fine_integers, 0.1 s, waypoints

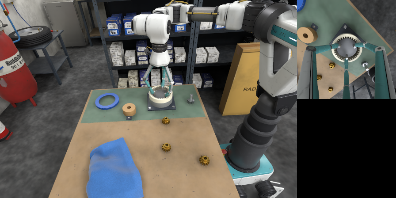R 476 -132 887, 0 0 -100, -100 -7 0, 64, tips 0 -37 199, 34 19 199, -34 19 199. Base. Camera 579 491 1374, -5 -76 -65, -99 12 -6
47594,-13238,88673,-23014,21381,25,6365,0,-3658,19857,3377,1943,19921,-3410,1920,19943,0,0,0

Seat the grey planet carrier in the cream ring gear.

47514,-13199,88657,-25427,18465,63,4876,0,-1680,19388,706,406,19150,-616,512,19151,2,-6,1
